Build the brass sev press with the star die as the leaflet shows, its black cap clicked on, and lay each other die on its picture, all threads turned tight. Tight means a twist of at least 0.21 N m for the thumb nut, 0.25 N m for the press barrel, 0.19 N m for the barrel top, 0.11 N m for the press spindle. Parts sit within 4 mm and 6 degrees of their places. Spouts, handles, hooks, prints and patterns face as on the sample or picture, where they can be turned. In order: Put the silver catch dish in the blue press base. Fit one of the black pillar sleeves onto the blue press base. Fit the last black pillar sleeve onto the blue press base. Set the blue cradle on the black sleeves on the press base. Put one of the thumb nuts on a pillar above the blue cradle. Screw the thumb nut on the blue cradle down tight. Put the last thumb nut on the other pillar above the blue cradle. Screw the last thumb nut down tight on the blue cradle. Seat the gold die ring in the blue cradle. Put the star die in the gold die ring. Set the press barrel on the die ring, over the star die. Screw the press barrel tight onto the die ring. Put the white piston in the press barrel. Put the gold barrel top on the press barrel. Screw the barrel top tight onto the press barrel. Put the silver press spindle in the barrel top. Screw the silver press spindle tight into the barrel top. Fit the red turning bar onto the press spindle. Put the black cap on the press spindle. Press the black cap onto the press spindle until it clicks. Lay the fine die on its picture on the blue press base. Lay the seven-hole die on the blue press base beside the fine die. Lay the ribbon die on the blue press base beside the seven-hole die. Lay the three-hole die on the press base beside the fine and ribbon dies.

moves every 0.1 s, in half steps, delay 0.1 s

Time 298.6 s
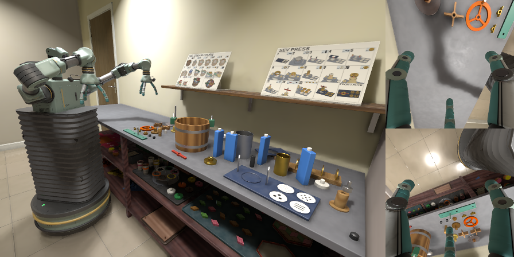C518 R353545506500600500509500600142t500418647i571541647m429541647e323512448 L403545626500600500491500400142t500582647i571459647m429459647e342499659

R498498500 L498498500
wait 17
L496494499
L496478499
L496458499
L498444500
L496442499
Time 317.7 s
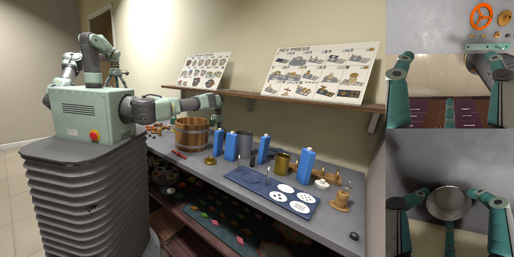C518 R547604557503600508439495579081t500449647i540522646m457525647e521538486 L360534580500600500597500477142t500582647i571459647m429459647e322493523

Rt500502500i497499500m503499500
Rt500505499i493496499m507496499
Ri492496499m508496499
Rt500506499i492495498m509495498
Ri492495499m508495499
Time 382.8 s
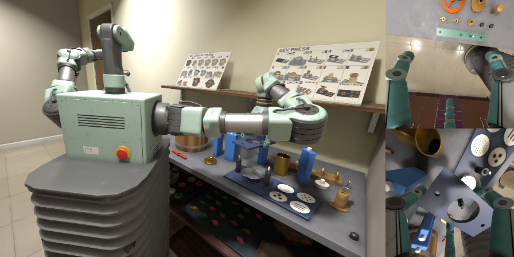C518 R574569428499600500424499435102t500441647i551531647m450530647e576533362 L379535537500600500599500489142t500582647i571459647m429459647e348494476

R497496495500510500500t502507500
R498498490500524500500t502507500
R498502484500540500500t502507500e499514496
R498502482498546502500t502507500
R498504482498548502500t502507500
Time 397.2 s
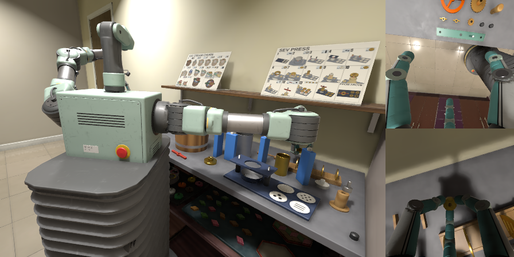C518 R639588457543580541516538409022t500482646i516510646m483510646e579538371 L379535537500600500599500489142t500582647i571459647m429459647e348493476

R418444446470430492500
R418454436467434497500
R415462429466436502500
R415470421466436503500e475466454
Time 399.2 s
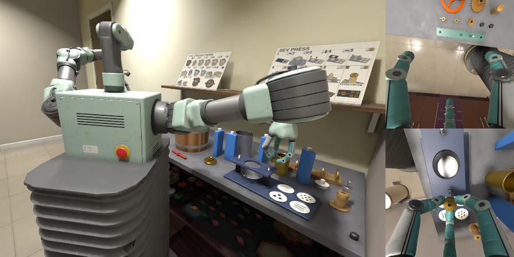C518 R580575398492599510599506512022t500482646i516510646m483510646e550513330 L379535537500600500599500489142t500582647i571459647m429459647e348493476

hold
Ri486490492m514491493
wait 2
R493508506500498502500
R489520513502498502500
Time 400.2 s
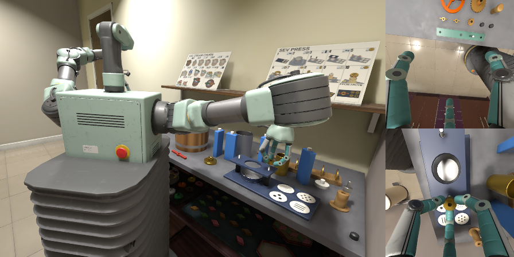C518 R578579400491599510599507513022t500482646i516509646m483510646e552515331 L379535537500600500599500489142t500582647i571459647m429459647e348493476

R498516498
R498518498
hold
R498506498t500510495i488491494m512494494
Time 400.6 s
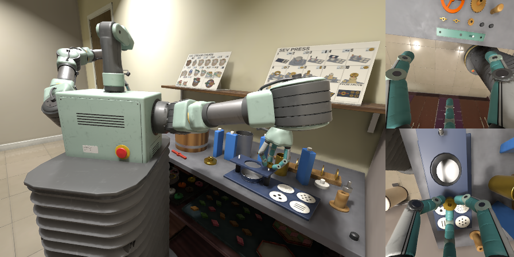C518 R578582400491599511599508513022t500482646i516509646m483509646e552517331 L379535537500600500599500489142t500582647i571459647m429459647e348493476

Rt500509496i491492495m510495495
hold
R498496498
Rt500507497i493494496m508496496
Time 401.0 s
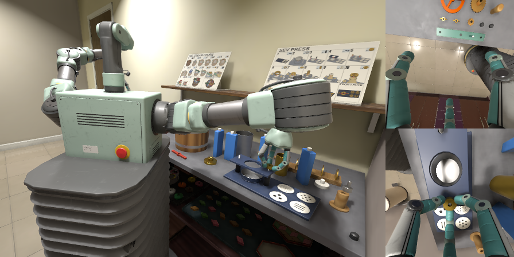C518 R578584400491599511599508513022t500481646i516509646m483510646e553517331 L379535537500600500599500489142t500582647i571459647m429459647e348493476

Rt500502499i497498499m503498499
Rt500499500i501500500m499500500
Rt500498500i502501500m498501500
R498498498t500497500i503501500m497502500
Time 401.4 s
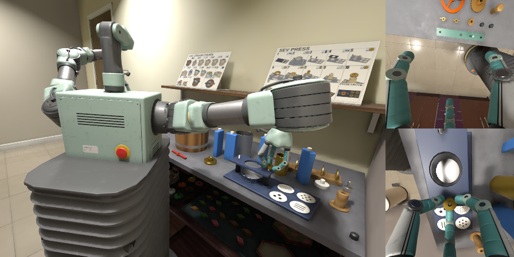C518 R578584400491599511599508513025t500480647i518510647m481511647e552517331 L379535537500600500599500489142t500582647i571459647m429459647e348493476

Rt500496500i504502500m497502500
Rt500492500i506504500m494504500
Rm496503500
Ri504502500m497502500
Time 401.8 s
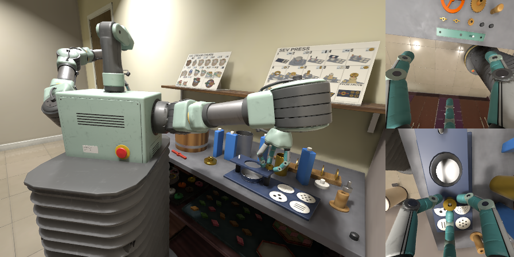C518 R578584400491599511599508513036t500474647i522513647m477513647e552517331 L379535537500600500599500489142t500582647i571459647m429459647e348493476

Ri502501500
R500498498500500498500
R498498498494500493500
R498498500489500488500
R496498501484500485500e515486523
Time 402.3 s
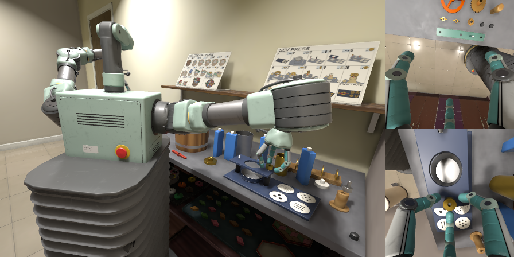C518 R578584400492599510599507513042t500471647i525514647m475515647e553517331 L379535537500600500599500489142t500582647i571459647m429459647e348493476

R496500501482496485500
R498500498488478490500
R500498498495456495500
R498498498500438498500
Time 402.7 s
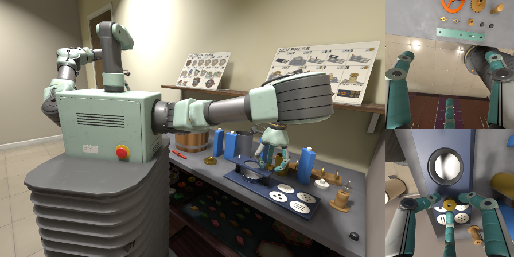C518 R578584400500600500599500516042t500471647i525514647m475515647e555514334 L379535537500600500599500489142t500582647i571459647m429459647e348493476

R498498498500436500500
R498498498500454500500
hold
hold
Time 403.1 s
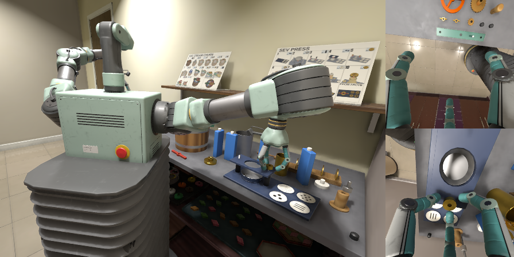C518 R578584400500600500587500549042t500471647i525514647m475515647e554511335 L379535537500600500599500489142t500582647i571459647m429459647e348493476

hold
hold
Rt500505500i496497500m504497500
hold
Rt500505500i496498500m504497500
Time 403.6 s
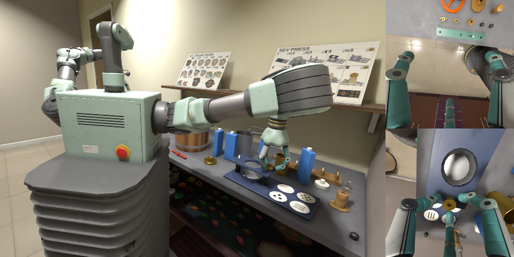C518 R578584400500600500586500551038t500473647i523513647m477514647e554511335 L379535537500600500599500489142t500582647i571459647m429459647e348493476

Rt500505500i495498500m505497500
Rt500505500i495498500m505497500
Rt500505500i495497500m505497500
Rt500500499i495497500m505497500
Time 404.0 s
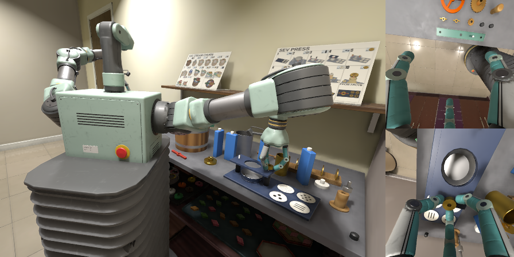C518 R578584400500600500586500551026t500479647i518511647m482510647e554511335 L379535537500600500599500489142t500582647i571459647m429459647e348493476

Rt500502499i499499499m502499499
Rt500506498i494496497m507496497
Rt500511496i489494494m512493493
Rt500513495i486492493m515491492
Rt500512495
R498496498t500511495
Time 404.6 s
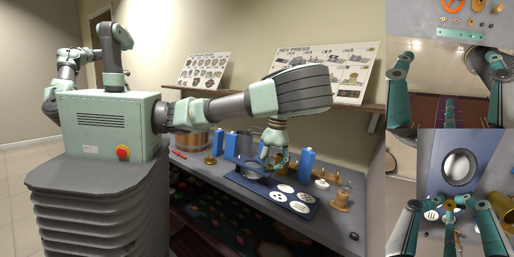C518 R578584400500600500586500551023t500480646i517509646m484510647e554511335 L379535537500600500599500489142t500582647i571459647m429459647e348493476

hold
R498496498500516500500m513491493e503510497
R498496498500544500500
R498496498500580500500
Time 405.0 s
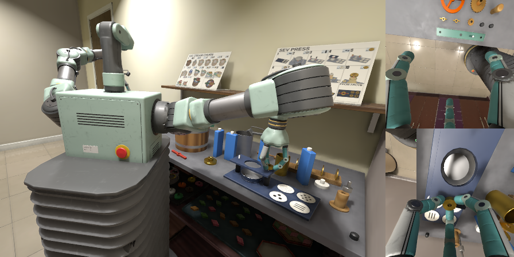C518 R578584400500600500588500547022t500481646i516509646m483510647e554511335 L379535537500600500599500489142t500582647i571459647m429459647e348493476

R498496498500612500500e505520497
R498496498500634500500
R498496498500644500500e507530492
R498496498500646498500
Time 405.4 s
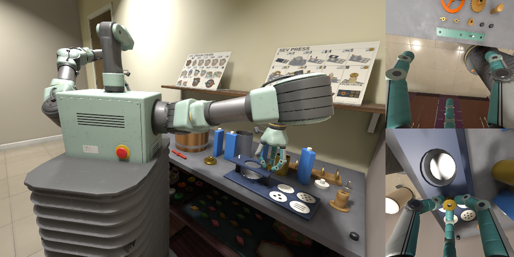C518 R578584400500600500599500483022t500481646i516510646m483509647e555515334 L379535537500600500599500489142t500582647i571459647m429459647e348493476

R498496498500646498500e509534496
R498496498500648498500
R498496498500648500500e510538498
R498496498500648500500
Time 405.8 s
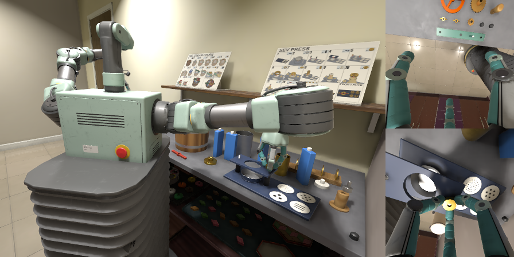C518 R578584400500600500550500414022t500481646i516509646m483509647e556520333 L379535537500600500599500489142t500582647i571459647m429459647e348493476

R498496498500646500500e510540500
R498496498500646500500
R498496500500648500500
R498496498500648500500e509536502
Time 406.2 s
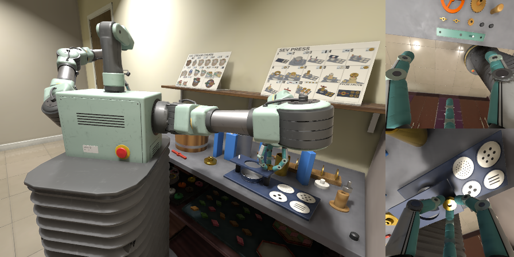C518 R578584400500600500466500406022t500481646i516509646m483510647e557526333 L379535537500600500599500489142t500582647i571459647m429459647e348493476

R498496498500648498500
R498496498500646498500e512548508
R500496500500646500500
R500496500500648500500
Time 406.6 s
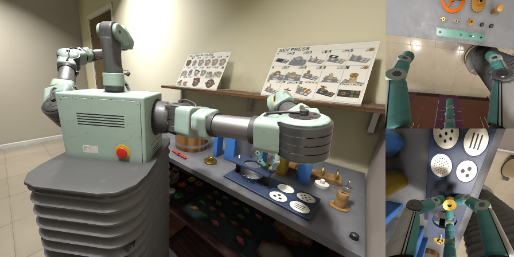C518 R578584400500600500406500466022t500481646i516509646m483509647e558533333 L379535537500600500599500489142t500582647i571459647m429459647e348493476

R500496498500648500500e512544510
R498496498500648500500
R500496498500646500500
R500496498500646500500e509542512
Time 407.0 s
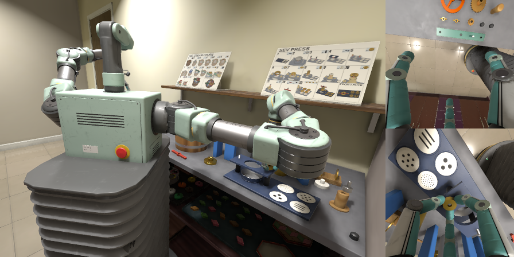C518 R578584400500600500414500551022t500481646i516509647m484510647e560541334 L379536537500600500599500489142t500582647i571459647m429459647e348493476

R500496498500646500500
R498496498500646500500
R498496498500644500500
R498496498500634500500t500510496i486493493e507520513
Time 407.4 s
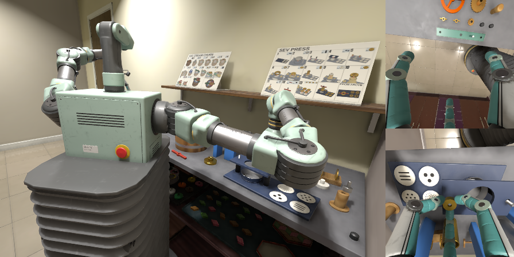C518 R578585400500600500484500599022t500481646i517509647m484510647e561548336 L379535537500600500599500489142t500582647i571459647m429459647e348493476

R500496498500616500500e503502503
R500496498500588500500t500509497i488494494m511492494
R500496498500550500500t500507497i490495495m509493495e502490502
R498496498500522500500t500508496i489494494m510492494
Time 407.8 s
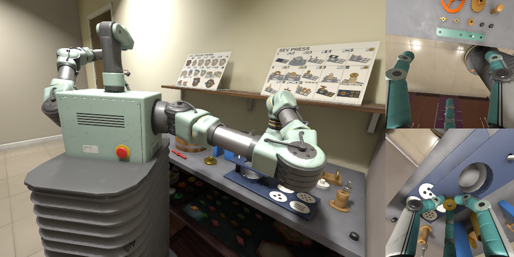C518 R578585400500600500548500588022t500480647i516510647m483509647e561550336 L379535537500600500599500489142t500582647i571459647m429459647e348493476

Rt500508497i490495495m509494495
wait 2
Rt500504498i495497497m505496497
Rt500500499i499500500m501500500
Rt500499500i501501500m499501500
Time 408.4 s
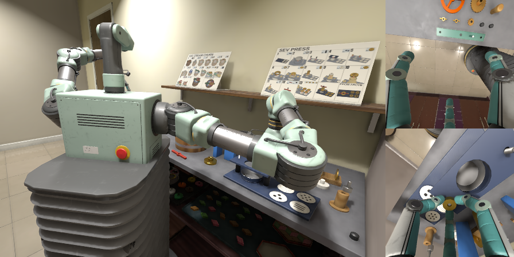C518 R578585400500600500552500585024t500479647i517510646m483510647e561550336 L379535537500600500599500489142t500582647i571459647m429459647e348493476

Rt500497500i502501500m498501500
R498498498t500496500i503502500m497501500
Rt500496500i503502500m497502500
Rt500498500i503502500m497502500
hold
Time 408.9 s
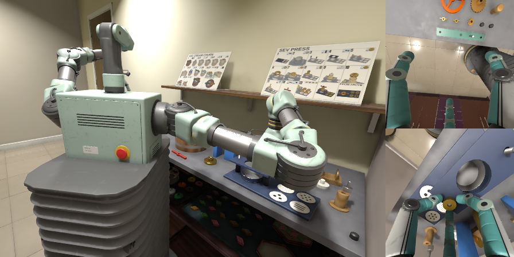C518 R578585400500600500552500585032t500475647i520512647m479511647e561550336 L379535537500600500599500489142t500582647i571459647m429459647e348493476

R500496498500484500500
R500496498500450500500i501500500e496468493
R500496498500412500500
R498496498500380500500
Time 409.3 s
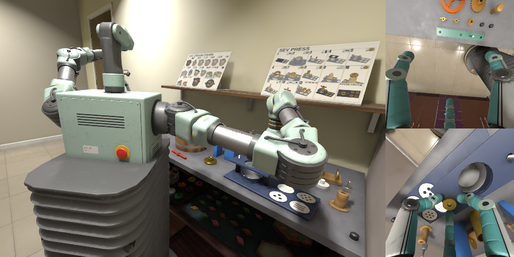C518 R578584400500600500538500593034t500475647i522513647m478512647e561549336 L379535537500600500599500489142t500582647i571459647m429459647e348493476

R496498499500362500500
R498498498502354500500e495458495
R498498498502352500500
R500498498502352500500
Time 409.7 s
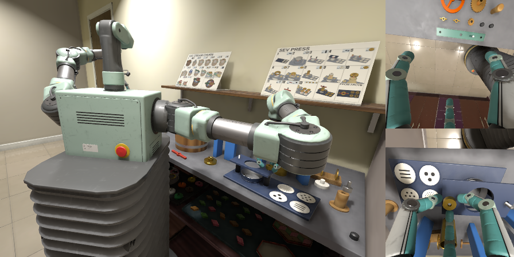C518 R578584400500600500459500591035t500475647i522513647m478512647e560539334 L379536537500600500599500489142t500582647i571459647m429459647e348493476

R497496497500350500500e493454495
R498496498500350500500
R498496498500352500500e497464503
R500496498500354500500
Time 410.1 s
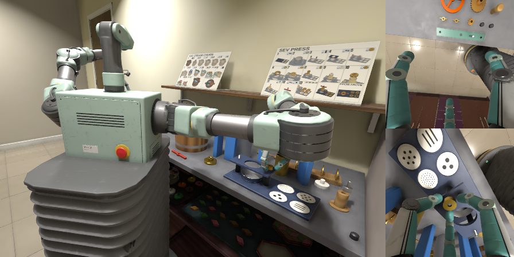C518 R578585400499600500403500525035t500475647i522513647m478512647e558532333 L379536537500600500599500489142t500582647i571459647m429459647e348493476

R500496498502356500500e496474501
R498498498502354500500
R498498498502352500500e497476505
R497498497500350500500
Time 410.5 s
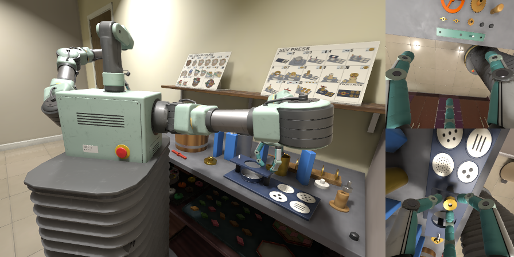C518 R578584400500600500418500442035t500475647i522513647m478512647e557526333 L379535537500600500599500489142t500582647i571459647m429459647e348493476

R498496498500350500500e495466503
R498496498500350500500
R498496498502352500500e495470505
R498498498502352500500
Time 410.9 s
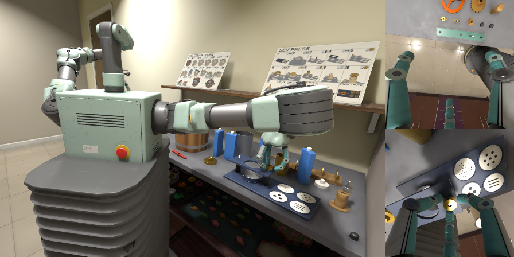C518 R578584400500600499494499400035t500475647i522513647m478512647e556520334 L379535537500600500599500489142t500582647i571459647m429459647e348493476

R500498498502352500500e495474505
R499498496500350500500
R498496498500350500500e497478507
R498496498500350500500
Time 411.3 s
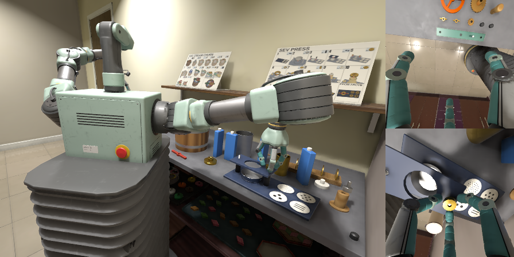C518 R578584400500600500574500433035t500475647i522513647m478512647e555514334 L379535537500600500599500489142t500582647i571459647m429459647e348493476

R498498498500356500500
R500498498500368500500e497480507
R500498498500396500500
R498496498502436500500
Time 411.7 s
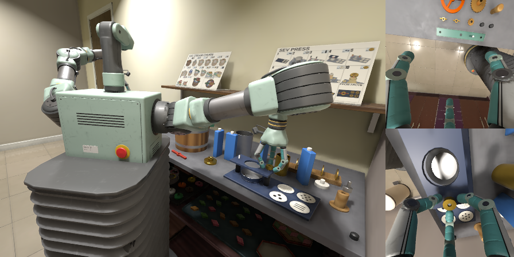C518 R578584400500600500600500510035t500475647i522513647m478512647e554510336 L379535537500600500599500489142t500582647i571459647m429459647e348493476

hold
hold
hold
Rt500503500i498499500m503499500
R500498498t500505500i495497500m505497500
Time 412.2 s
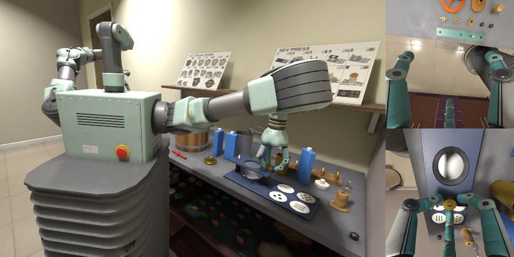C518 R578584400500600500596500529035t500475647i522513647m478512647e554509336 L379535537500600500599500489142t500582647i571459647m429459647e348493476

Rt500505500
Rt500505500i495497500m505497500
Rt500501500i495497500m505497500
Rt500502499i497499499m503498499
Rt500506497i493496496m508496496
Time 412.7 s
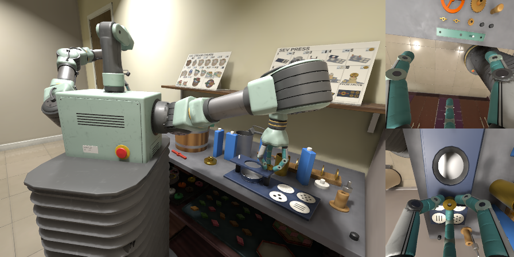C518 R578584400500600500596500528025t500479647i517510648m482510648e554509336 L379535537500600500599500489142t500582647i571459647m429459647e348493476

Rt500511495i488493493m513493492
R498498498500502500500t500512495i486492492m515492492
R498496498500528500500
R498496498500562500500m514493493
R498496498500602500500m513492493e506514499
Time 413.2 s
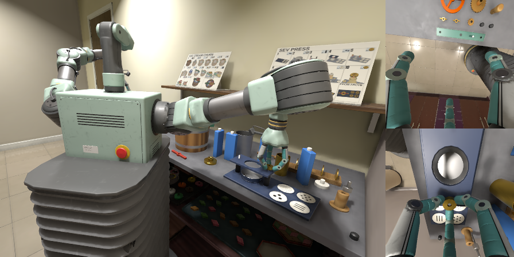C518 R578585400500600500597500525022t500481646i516509646m484509647e554509336 L379535537500600500599500489142t500582647i571459647m429459647e348493476

R498496498500628500500
R498496498500642500500e509528496
R498496498500648500500
R498496500500650500500e509532496
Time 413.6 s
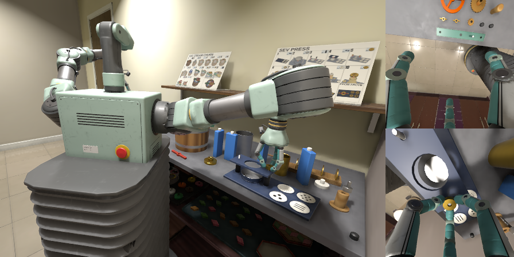C518 R578585400500600500591500458022t500481646i517509646m484510647e554512335 L379535537500600500599500489142t500582647i571459647m429459647e348493476

R498496500500650500500
R498496500500650500500e510532498
R498496498500650500500m513490492
R500496498500650500500e510536498
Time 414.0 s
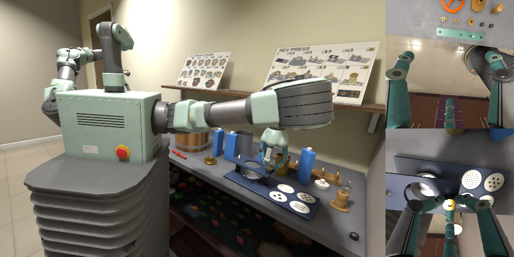C518 R578585400500600500525500403022t500481646i517509646m484510647e555517334 L379535537500600500599500489142t500582647i571459647m429459647e348493476

R500496498500650500500
R500496498500650500500e511540502
R500496498500650498500
R498496498498650500500e511538504
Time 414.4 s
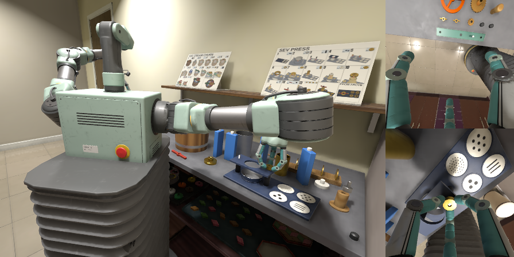C518 R578585400500600500440500420022t500481646i517509646m484510647e556523333 L379535537500600500599500489142t500582647i571459647m429459647e348493476

R498496498498650500500
R500496498500650500500e511544506
R500496498500650500500
R498496498500650500500
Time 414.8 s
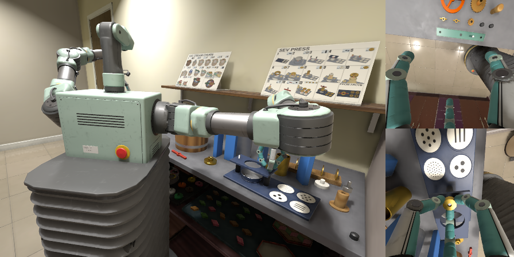C518 R578585400500600500400500497022t500481646i517509646m484510646e558530333 L379535537500600500599500489142t500582647i571459647m429459647e348493476

R498496498500650500500i486494493m512490493e510540506
R498496498500650500500
R498496498500650500500e512546510
R498496498500650500500
